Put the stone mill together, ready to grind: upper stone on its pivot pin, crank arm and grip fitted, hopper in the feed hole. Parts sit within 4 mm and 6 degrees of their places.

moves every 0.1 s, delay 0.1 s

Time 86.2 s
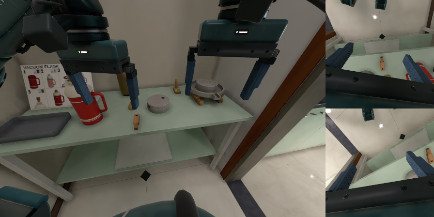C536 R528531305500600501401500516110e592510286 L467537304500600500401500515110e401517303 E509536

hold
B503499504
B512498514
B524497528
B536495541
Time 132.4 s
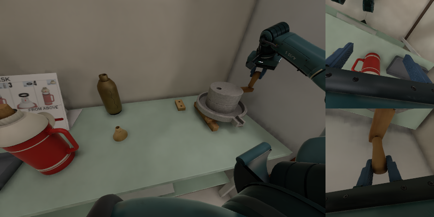C538 R622555390540585534434502575028e612534302 L413536252500600500409500458110e372516201 E476538

R500506500
R500506500
R500505500
hold
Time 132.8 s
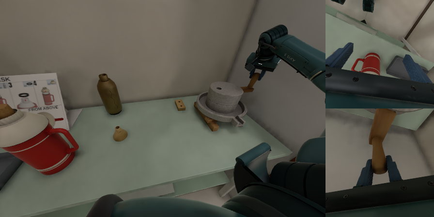C538 R622557390540585534434502575028e613534301 L413536252500600500409500458110e372516201 E476538

hold
R500501500500500500528 L503505509501499501460
R500500500 L506512519503499501460
L511520532505499502460
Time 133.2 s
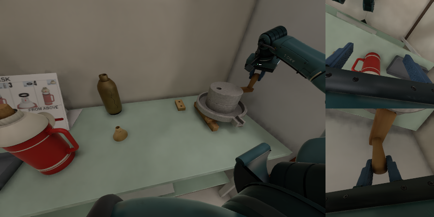C538 R622558390540585534434502575033e613535301 L413537253500600501410500457106e372516202 E476538

R500497500 L514526541506499503460
R500492501 L517531549508499504462
R500487501 L519534554509499504500e507490540
R500482500e497490503 L520535556509498504500e510490544
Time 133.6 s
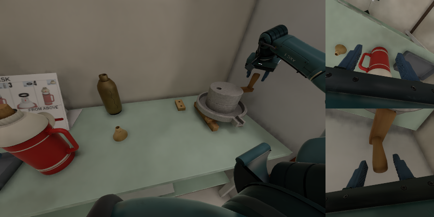C538 R622556390540585534434502575056e612534301 L419548270495599509411500455070e372513213 E476538

R500478500 L520534557510498504500e512494547
R500471500 L520534557510499504500e515499549
R500469500 L519535556510499504500e518502549
R500480500 L519535556510498504500
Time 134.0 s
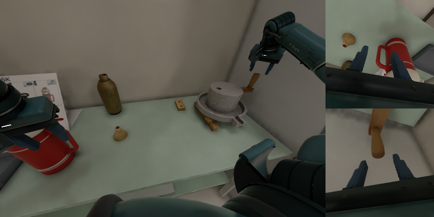C538 R622546390540585534434501575056e610530303 L427563295488597521412499453050e378510234 E476538

L520534556509498504500
L521534556509498504500
L520533555510499504500
L518530551509499504500
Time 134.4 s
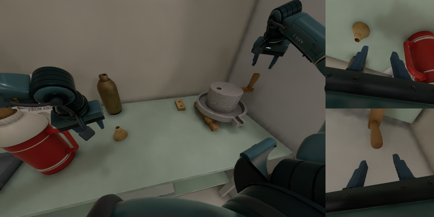C538 R622541390540585534434501575056e609527304 L435578319481593532413499450050e388514256 E476538

L516527545508499504500
L512520534506499503500
L507512522504499501500
L503505511
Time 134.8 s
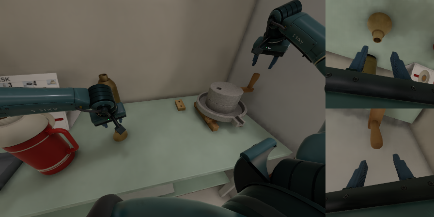C538 R622541390540585534434502575056e609527304 L441590338475588541414499448050e400521270 E476538

hold
L500500501
hold
L500501500
L499507499501500501500
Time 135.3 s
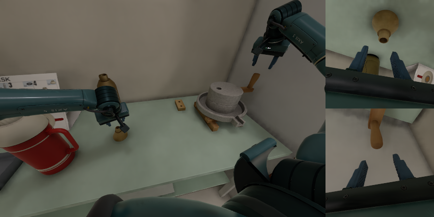C538 R622541390540585534434502575056e609527304 L442591341474587542415500448050e402522272 E476538

L498514498
L498519499
L499521499
L500519499
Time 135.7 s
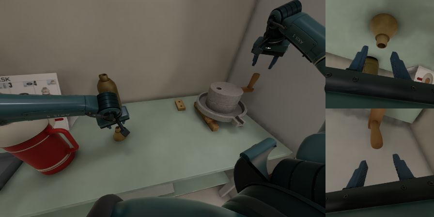C538 R622541390540585534434502575056e609527304 L441596340474586543415500448050e402525272 E476538

L500514499
L500507500
L500503500
hold
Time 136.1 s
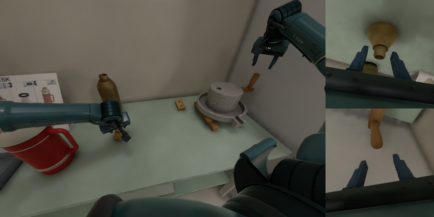C538 R622541390540585534434502575056e609527304 L441603340474586543415500448050e402528273 E476538

hold
R500500500500500500540 L500500500500500500460
L500500500500500500460
L500500500500500500460
hold
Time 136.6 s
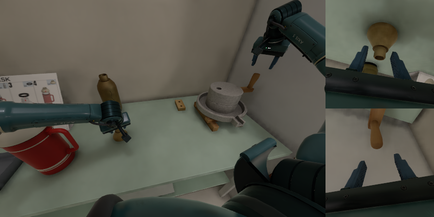C538 R622541390540585534434501575066e609527304 L441603340474586543415500448050e402528273 E476538

hold
L500500500500500500460
L500500500500500500460
hold
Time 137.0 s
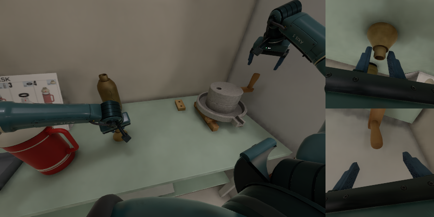C538 R622541390540585534434501575096e609527304 L441603340474586543415500448031e402528273 E476538

hold
hold
R499500499500500501500 L500498500
R491499496500499504500 L501491500501500499500
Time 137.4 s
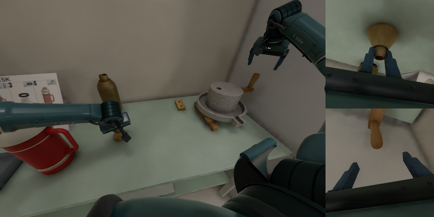C538 R622541390540585534434501575096e609527304 L441603340474586543415500448023e402528273 E476538

R480498492500498507500 L503481500502500496500e495488494
R465498488500497511500 L509470498504500489500
R453498483500495515500 L515461497506499482500
R444497479500494519500 L519456495508499476500
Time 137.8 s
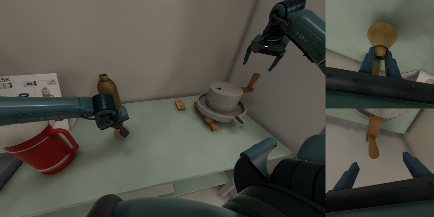C538 R613541387530589535432494573096e610528303 L443595340480587546415508448023e399525270 E476538

R438496477500494521500 L522453495510499473500
R435495476499494522500 L523452495511499472500
R434495476498494523500 L523453495511499472500
R434495475497493523500 L522454495511499472500e481507479
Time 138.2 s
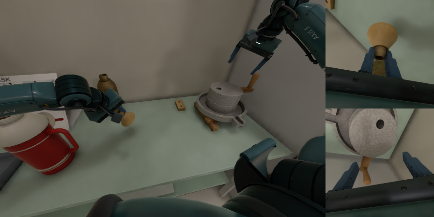C538 R584539376495593537431471566096e613531300 L454572337516578560429552452023e388523260 E476538

R435495475497493523500 L522454495511500472500e484507481
R435494475496493523500 L522454494512500472500
R435493475496493522500 L521454494512499472500
R434493474496494522500 L521454494512499472500
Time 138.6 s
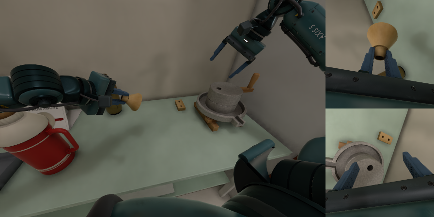C538 R555537366462587530438451561096e613532300 L464552335543553573459584463023e381527252 E476538

R435492474495494523500 L520455494511499473500
R436492475494493523500e498498502 L517459494510499476500
R436492475494493522500e497497504 L514465495509499479500
R435491474494494522500e495495506 L510474497507500484500
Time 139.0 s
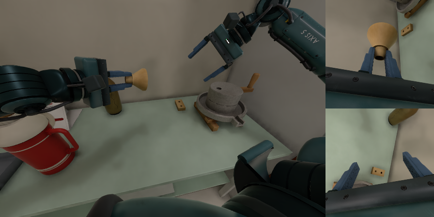C538 R527533355433572520450437560096e613532300 L472533332556522580494597478023e379536250 E476538

R437491474493494522500 L506483498505500489500
R444491477493494520500 L503492499
R452493481494495517500 L501498500
R464494486495496513500 L501500500501500500500
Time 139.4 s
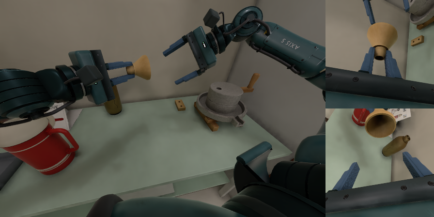C538 R502530344414551507464431563096e610530304 L474527332558509581507598484023e380543252 E476538

R476495490497498509500 L500500500
R488498495499499505500
R496499499
hold
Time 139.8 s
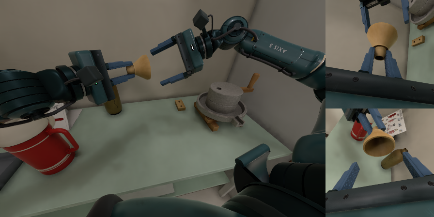C538 R493528340409541503470429564096e607530307 L474527332558508581507599484023e380544252 E476538

hold
R493501499500501500500
R486501497
R482500495500502499500
R481500494
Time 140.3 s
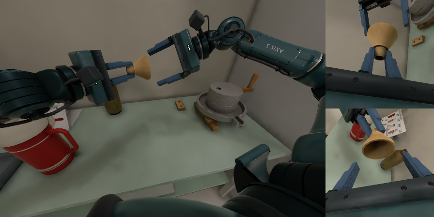C538 R490529340409541504471429564096e606529309 L474527332558509581507599484023e380544252 E476538

R483500494
R487500495e493491504
R493500497
hold
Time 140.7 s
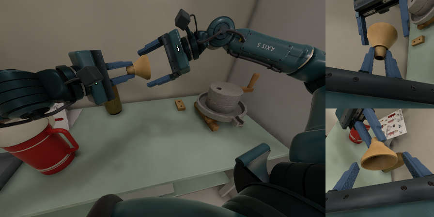C538 R483528338409542505471429565096e602525312 L474527332558509581507599484023e380544252 E476538

hold
hold
R500500499500500500460
R500500499500500500460
R500500500500500500460
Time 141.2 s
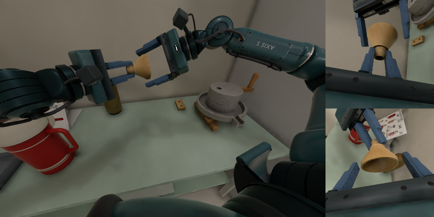C538 R482528337409542505471429565096e602524312 L474527332558509581507599484023e380543252 E476538

R500500501500500500460
R500500500500500500460
R500500500500500500460
R500500500500500500490
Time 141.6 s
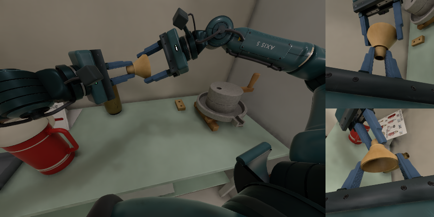C538 R482528337409542505471429565071e602524312 L474527332558509581507599484023e380543252 E476538

R500500500500500500490
R500500500500500500490
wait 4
L500500500500500500527
L499500500
hold
R501500500 L498500499
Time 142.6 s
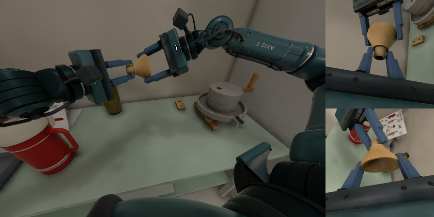C538 R482528337409542505471429565071e602524312 L474527332558509581507599484033e380543252 E476538

R507500503 L494500497
R514500506 L490500495e492497488
R519501508501500498500 L486501494e489495483
R522503510502501494500 L483501493
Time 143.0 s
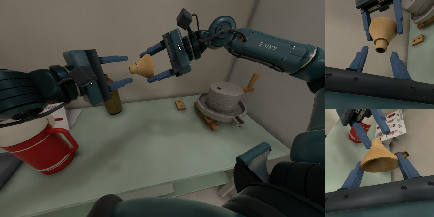C538 R485528338409542505471429565071e603526310 L471527330558509581507599484050e378543249 E476538

R529507514505501488500 L478500492
R537512519508501482500 L476500490
R546515523510502477500 L479500491
R552516526511502474500e504495494 L484500494
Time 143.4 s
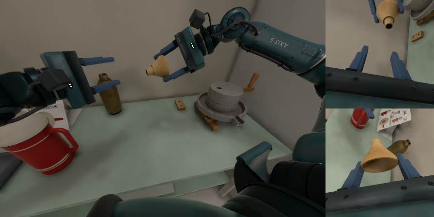C538 R498531345417556510460431560071e607527307 L462527327558508581507598484050e373541239 E476538

R556516528511502472500e503494495 L491500497
R557516528511503471500e501494497
R557516528510503471500
R557515528510503472500
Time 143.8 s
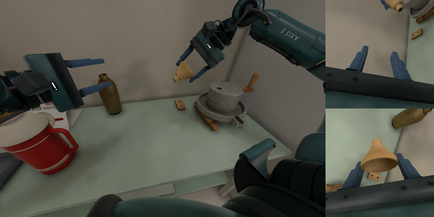C538 R522538356446581523436442551071e608526305 L458527325558508581507599484050e371540234 E476538

R557514528510503471500
R558513528510502471500
R558512528510502471500
R557511527510503472500
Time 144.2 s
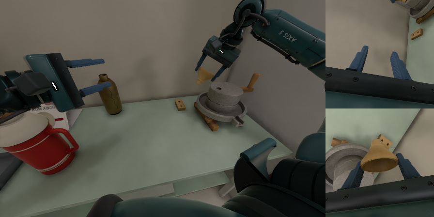C538 R547544368484591537419466547071e609527305 L458527325558508581507598484050e371540234 E476538

R551509524509502475500e503503497
R543508521507502478500e503502497
R532505516505501483500e502502498
R521504510504501489500
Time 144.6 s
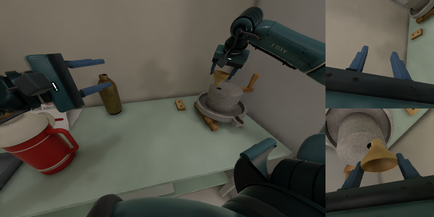C538 R569549378519586548412492548071e610529303 L458527325558508581507598484050e371540234 E476538

R510501505
R503500502501500498500
hold
R499500500
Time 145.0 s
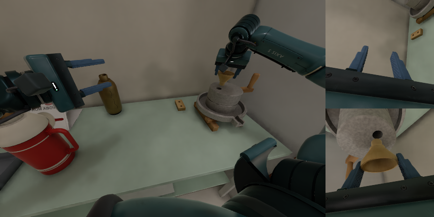C538 R575549381528582551412500548071e610529303 L458527325558508581507598484050e371540234 E476538

hold
hold
hold
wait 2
R498506501
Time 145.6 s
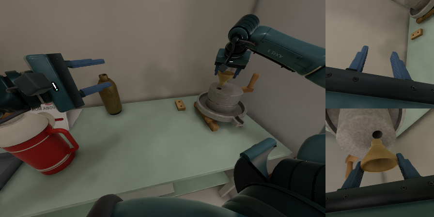C538 R575549381528582551412500548071e610529303 L458527325558508581507598484050e371540234 E476538

R497511503
R498511503499500499500
R499509502
R499508501
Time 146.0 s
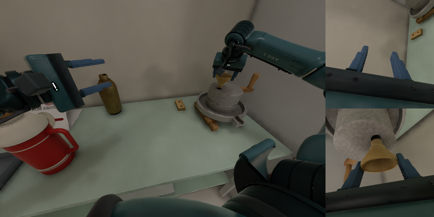C538 R574553382528582550412501548071e610530304 L458527325558508581507598484050e371540234 E476538

R500508500
R500507500
R500506500
hold
